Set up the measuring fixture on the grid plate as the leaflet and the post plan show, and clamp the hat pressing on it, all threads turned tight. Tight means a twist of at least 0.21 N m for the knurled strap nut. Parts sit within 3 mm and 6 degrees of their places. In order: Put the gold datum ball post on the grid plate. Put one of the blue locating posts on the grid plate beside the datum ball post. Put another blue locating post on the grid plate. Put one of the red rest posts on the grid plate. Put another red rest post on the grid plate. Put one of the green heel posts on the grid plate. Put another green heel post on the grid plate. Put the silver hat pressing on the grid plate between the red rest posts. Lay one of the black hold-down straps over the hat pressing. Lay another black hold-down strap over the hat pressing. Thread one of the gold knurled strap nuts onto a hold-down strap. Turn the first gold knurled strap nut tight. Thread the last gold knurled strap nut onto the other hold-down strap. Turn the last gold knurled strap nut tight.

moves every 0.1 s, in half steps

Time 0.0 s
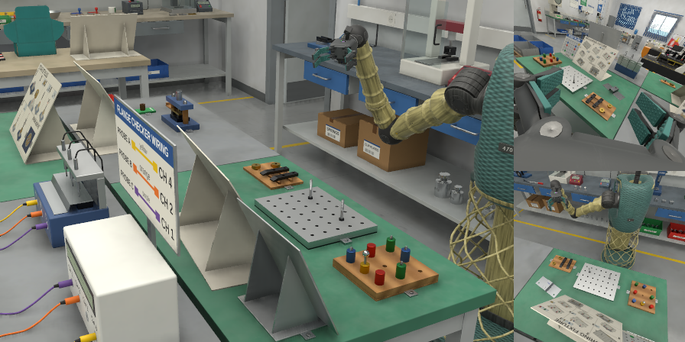C521 R561602768451527417414504551112e641689853

hold
R502500498 B500500494
B500500479
R502498502 B500500462
R503498506 B500500450
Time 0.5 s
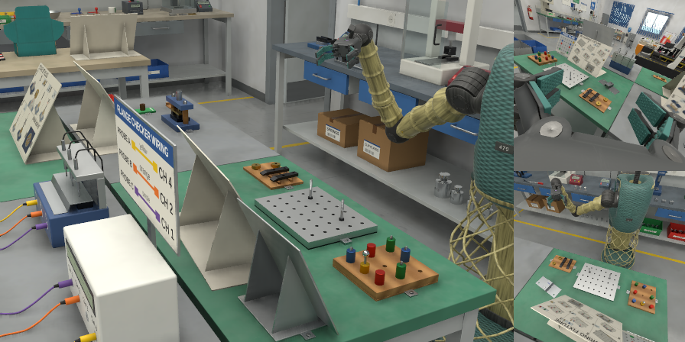C521 R566602782445527421419504558112e649689858

B500500446
B500500453
B500500466
B500500484
R499500494
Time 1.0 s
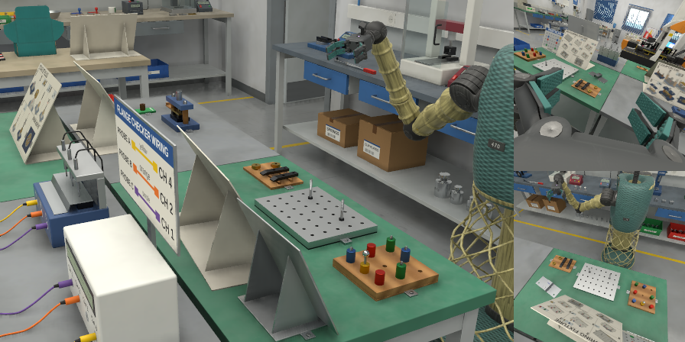C521 R575602802436527428427504568112e670689868

hold
hold
hold
hold
hold
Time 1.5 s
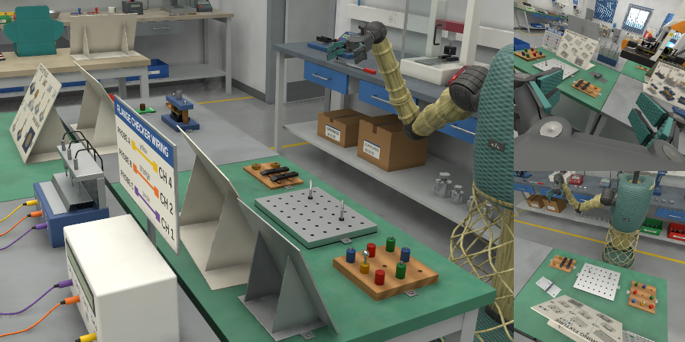C521 R574602801436527428427504568112e670689868

R491492493502500498460
R480484484502500496460
R460474469503502494460
R442462457507504489460
R431454446508504487466
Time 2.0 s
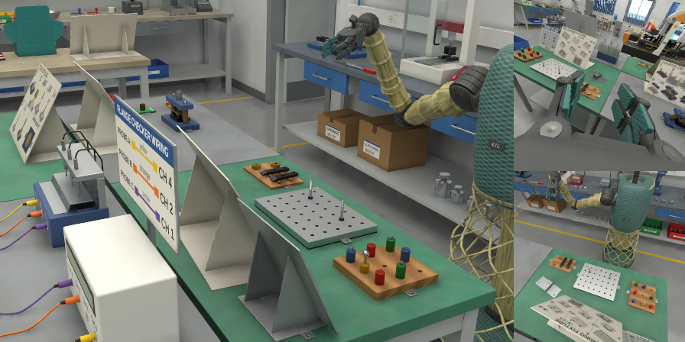C521 R564595794437534430428507569055e661676873

R428452438508504487500
R429454432508504487500
R433460426507504489500
R434464419507506489500
R436466417507506491500
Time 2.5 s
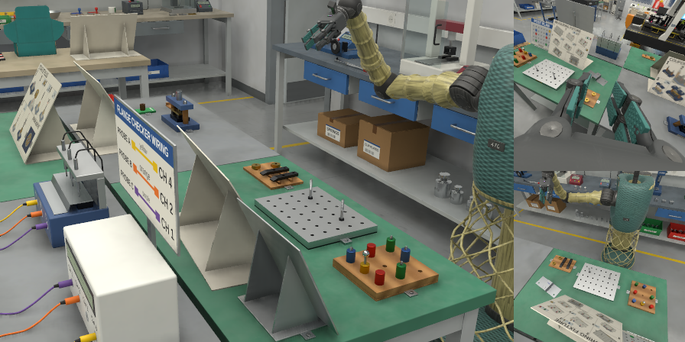C521 R545584774439547436431510572039e637646876

R441470412507506491500
R447474408507506491500
R448480404507506493500
R452484403507504495500
R456488401507504495500
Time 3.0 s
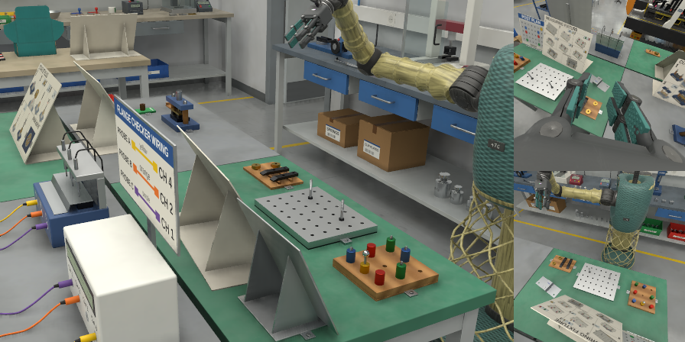C521 R530579749441556442435510576039e616619868

R458490398505506495500
R463496396505506495500
R467498395505504495500
R473504394505504495500
R475506392506504497500
